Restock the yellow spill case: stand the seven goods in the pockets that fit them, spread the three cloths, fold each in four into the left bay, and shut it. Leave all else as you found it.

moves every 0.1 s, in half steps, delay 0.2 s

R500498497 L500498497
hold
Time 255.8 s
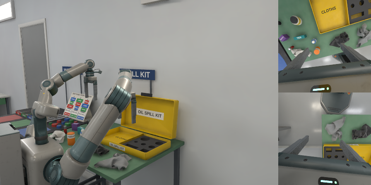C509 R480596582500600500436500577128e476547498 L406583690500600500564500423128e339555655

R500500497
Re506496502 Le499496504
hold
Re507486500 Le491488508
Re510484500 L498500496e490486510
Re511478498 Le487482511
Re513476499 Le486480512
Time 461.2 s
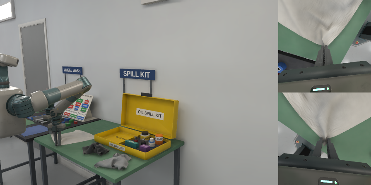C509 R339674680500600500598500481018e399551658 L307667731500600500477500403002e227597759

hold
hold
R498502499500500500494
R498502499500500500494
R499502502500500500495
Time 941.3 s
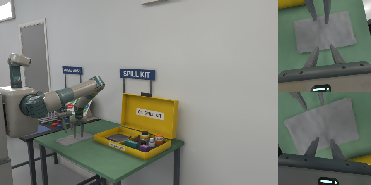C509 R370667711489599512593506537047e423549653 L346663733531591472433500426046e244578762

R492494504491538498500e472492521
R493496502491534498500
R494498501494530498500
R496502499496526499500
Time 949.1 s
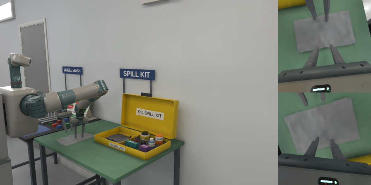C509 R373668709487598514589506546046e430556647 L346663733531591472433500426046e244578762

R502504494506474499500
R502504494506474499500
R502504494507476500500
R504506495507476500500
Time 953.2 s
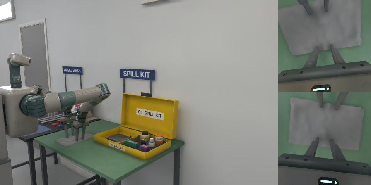C509 R374673708481597517567500574046e434561644 L348673730506600494433500426046e270576763

hold
R500506497500500500495 L498506499500500500496
hold
hold
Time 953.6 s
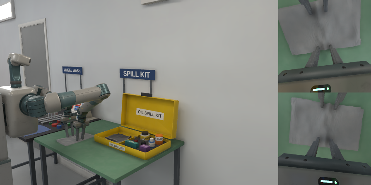C509 R374673708481597517567500574035e434561644 L348673730506600494433500426036e270576763

hold
R500506497500500500495 L500506497500500500494
hold
hold
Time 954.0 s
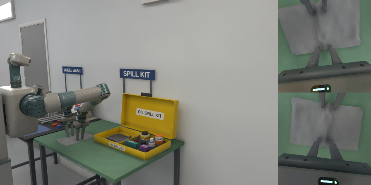C509 R374673708481597517567500574031e434561644 L348673730506600494433500426030e270576763

hold
hold
hold
R500506497500500500494 L497506498500500500494
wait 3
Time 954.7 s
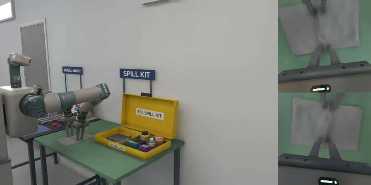C509 R374673708481597517567500574025e434561644 L348673730506600494433500426024e270576763

R500506497500502500494 L498506499500500500495
hold
hold
hold
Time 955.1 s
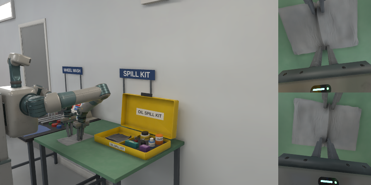C509 R374673708481597517567500574019e434561644 L348673730507600494433500426020e270576763

R501506498500500500494 L498506499500500500493
hold
hold
hold
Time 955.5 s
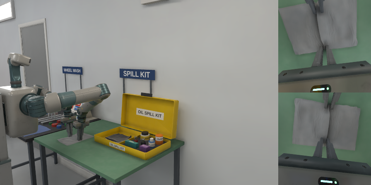C509 R374673708481597517567500574014e434561644 L348673730507600494433500426013e269576763

R500506497500500500493 L498506499502500501493
R500506497500500500493 L498506499502500501493
L497506498502500501495
hold
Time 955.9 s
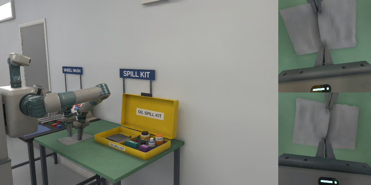C509 R374673708481597517567500574005e435561644 L348673730507600495433500426003e269576763

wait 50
R500502497 L498500499
R500494497 L498492499
R498482496 L498478499
R498468496500500500495e497476498 L501464498
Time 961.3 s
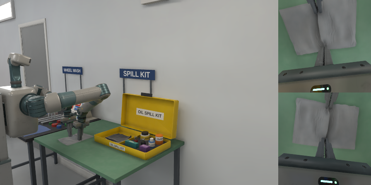C509 R374673708481597517567500574005e435561644 L348673730507600495433501426002e270576763

R496456495 L501454498
R498454493 L501452498
R498460496 L500460497
R500472497 L501472498e503482500
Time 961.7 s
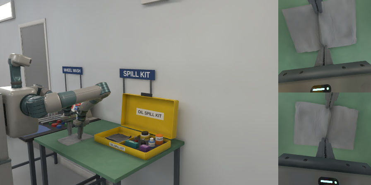C509 R374669708481597517567500574003e434558643 L348669731507600495433501426002e269574764

L501484498e506490499
Le504494501
hold
R500498497
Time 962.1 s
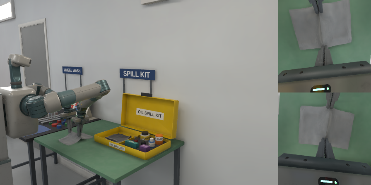C509 R373664708481597517567500574003e435554642 L348664731506600495433501426002e268571764

hold
hold
hold
hold
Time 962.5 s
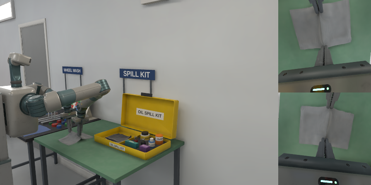C509 R373664708481597517567500574003e434554642 L348664731506600495433501426002e268571764

L500500497500500500514
L500502497500500500528
L500504497
L500506497500500500508
L501508496
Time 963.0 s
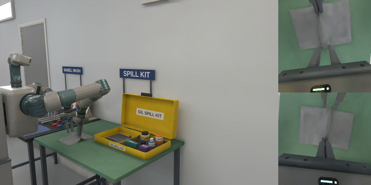C509 R373664708481597517567500574003e434554642 L348664731506600495433500426030e268571764

L501510496
L500512497
L500514497
L500516497
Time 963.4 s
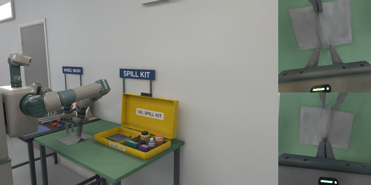C509 R373664708481597517567500574003e434554642 L348666731506600495433500426038e269572764

L500518497
L500518497
L500518497
L500514497
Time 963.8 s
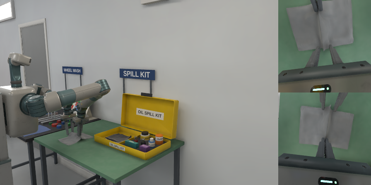C509 R373664708481597517567500574003e434554642 L348669731506600495433500426038e269574764

L500512500
L500508500
L500506497
hold
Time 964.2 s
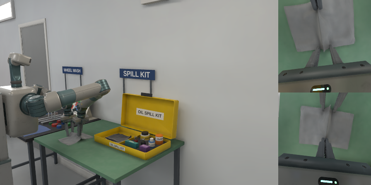C509 R373664708481597517567500574003e434554642 L348671731506600495433500426038e269575763

L500500497
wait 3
L500500497500500500494
L500502497500500500487
hold
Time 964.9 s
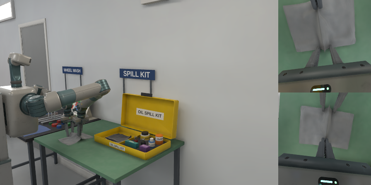C509 R373664708481597517567500574003e434554642 L348672731506600495433500426038e269576763

hold
hold
L500498497500500500492
hold
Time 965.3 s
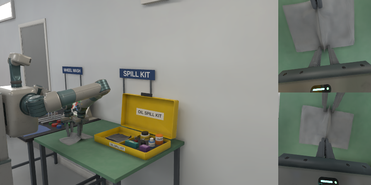C509 R373664708481597517567500574003e434554642 L348673731506600495433500426025e269576763

hold
hold
L501498498500500500495
hold
L500498497500500500494
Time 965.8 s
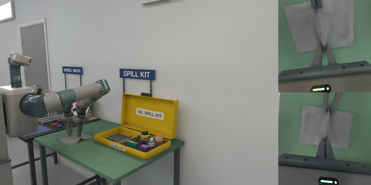C509 R373664708481597517567500574003e434554642 L348673731506600495433500426017e269576763

L500498497500500500494
hold
hold
hold
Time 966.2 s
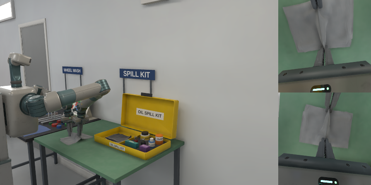C509 R373664708481597517567500574003e434554642 L348673731506600494433500426005e269576763

L500500497500500500490
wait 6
R500494497 L500492497
R500488497 L500482497
R500478497 L500468497
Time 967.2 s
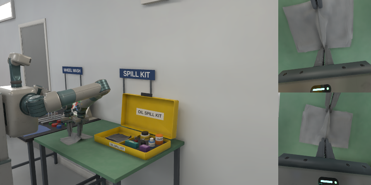C509 R373664708481597517567500574003e434554642 L348673731506600494433500426004e269576763

R501472496 L500454497
R501466496 L500448497
R500462497e502492494 L500442497e500466500
R501456498e502478491 L501440498e500462500
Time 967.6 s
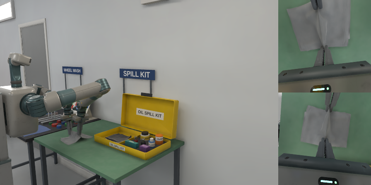C509 R374661708481597517567500574003e435552642 L348668731506600494433500426004e268574764

R501448498e500470490 L501434498
R501436498 L501428498
R500426497 L502422497
R501418498 L502418497
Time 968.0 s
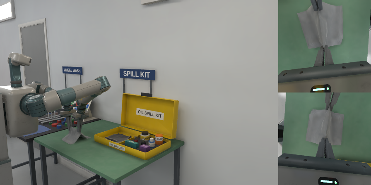C509 R374653708481597517567500574003e435548640 L348658731506600494433500426004e267568764

R502418497 L502416497
R502420497 L502420497
R502428497 L502428497
R501444498 L502444497
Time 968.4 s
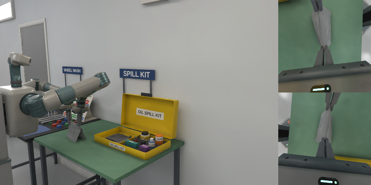C509 R374641708481597517567500574003e435541637 L349645731507600494433500426004e266562763

R501462498e498482493 L501460498
R500478497 L501476498
R500488497 L500488497
hold
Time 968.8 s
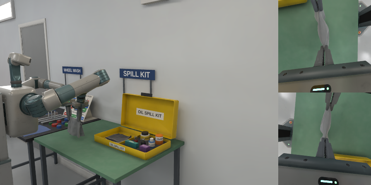C509 R374632708481597517567500574003e435536634 L349636731506600494433500426004e265557763

hold
hold
hold
hold
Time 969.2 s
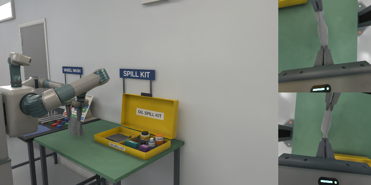C509 R374631708481597517567500574003e435535633 L349635731506600494433500426004e265556763

hold
hold
hold
hold
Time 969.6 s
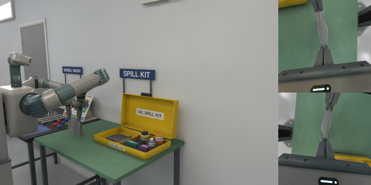C509 R374631708481597517567500574003e435535633 L349635731506600494433500426004e265556763

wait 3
R508496496 L508496496
R518492496 L518492496503500500500
R539484494501502498500 L538484493504500498500e541484495
R559476491504502498500 L559476491505498496500
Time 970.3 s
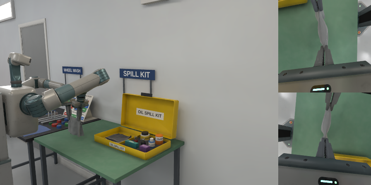C509 R374631708481597517567500574003e435535633 L349635731506600494433500426004e265556763

R581466488506502495500 L581466488506498495500
R598460485508502493500 L598460485508500493500
R606456484508502493500e532486429 L606456484509500492500
R611456485508504493500e531490431 L611456485509500492500
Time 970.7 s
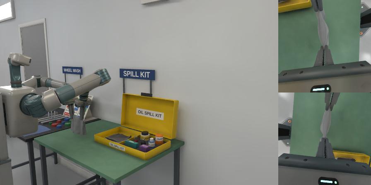C509 R383628707482597519568498574003e439534627 L357632730508600496434502425004e273553762

R611458485506504492500 L612456486509498492500
R611458487507504490500 L612460486509498492500
R611464487508502493500 L613464489509498492500
R613470491508502493500 L614470490509500492500e594486463
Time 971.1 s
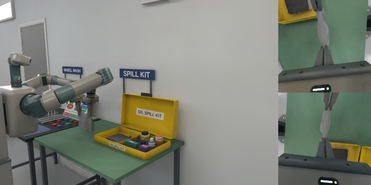C509 R401621705486596523569492572003e444532615 L375625728511599501434508425004e289549758

R615480493508502493500 L616478494509500492500e594492460
R617486497508502493500 L617486497509500492500e594498457
R618494498506504492500 L617494499509500492500e596508454
R618498502506504492500 L618500502509498492500e593512452
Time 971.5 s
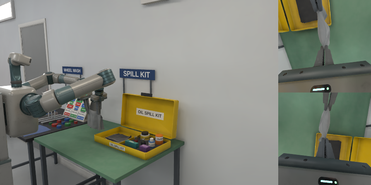C509 R419616703490596527569487571003e448534605 L394621726515599505435514426004e304546752

R618502502506504492500 L618502502509498492500
R618502502508502493500 L616504504507498490500
R618502502508502493500 L618504505509500492500
R616504504508502493500e510528493 L618504505509500492500
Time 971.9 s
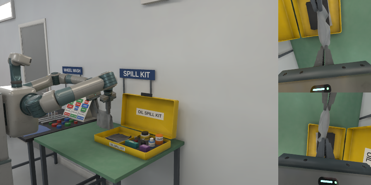C509 R439616703494595530570482570003e451537599 L414620726518598509436519426004e320547744

R614506507508504493500e507526500 L614506507509500492500
R611510512508504493500 L609510513509500492500
R599516518506504492500 L596516521509500492500
R584520527507502490500 L583524529509500492500
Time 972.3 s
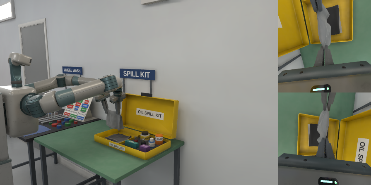C509 R459617704497594534570478568003e453542596 L434621727521597513437524426004e335551733

R568530535506502492500 L569530538509498492500
R560534544508502493500 L558536545508498493500
R553538546508502493500 L550538550508498493500
R547538544508502493500 L544538548508500493500
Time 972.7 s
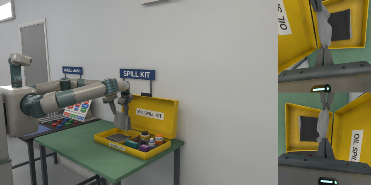C509 R474620708501593537570473566003e454547600 L449625730525596516438528427004e346557722

R537530534505502494500 L534532538
R524520525504502495500 L523522527506500495500
R512508514 L508512516
hold
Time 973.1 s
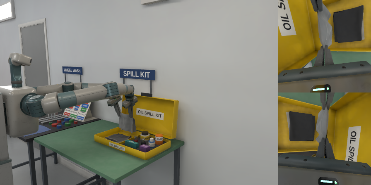C509 R483627715503591540569469565003e453554607 L458631738527594519439532428004e354565712

hold
hold
hold
hold
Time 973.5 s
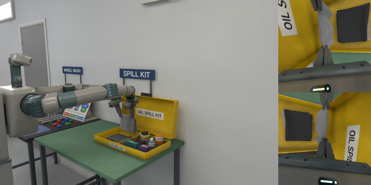C509 R485628717505591541569467564003e453555609 L460633740529594521439534428004e356567709

hold
hold
R494496501
R493496502
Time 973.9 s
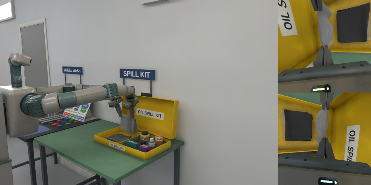C509 R485629717505591541569467564003e453555609 L460633740529594521439534428004e356567709

L494496498
R494496501
hold
hold
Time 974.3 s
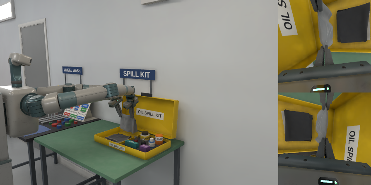C509 R485628717505591541569467564003e453555609 L460633740529594521439534428004e356567709

hold
hold
hold
R496506499 L492506497
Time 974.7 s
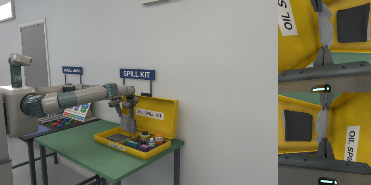C509 R484628717505591541569467564003e453555609 L460633740529594521439534428004e356567709

R495514496 L491514496
R490528493 L488528493
R487534488 L484536488e491516513
R478536479501500498500e506508482 L477536481
R473530470 L469530472501500498500
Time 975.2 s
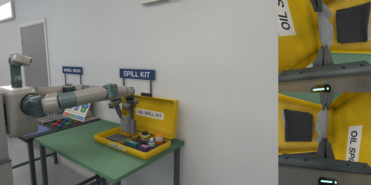C509 R484631717505591541569467564003e453556609 L460636739529594521439534428004e356568710

R466522462 L463522466
R462520460503500500500 L460520463
R461520462 L461520462500500497500
R464522461503502500500 L463522463
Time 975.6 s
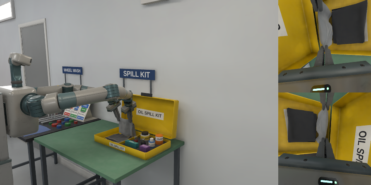C509 R480637712506591541569466564003e454556604 L455642735529593522440535429004e351568717

R464524461 L464524464501500498500
R463526463501500498500 L466524465501500498500
R464528464501500498500 L468526466
R466530465501500498500 L468528469501500498500
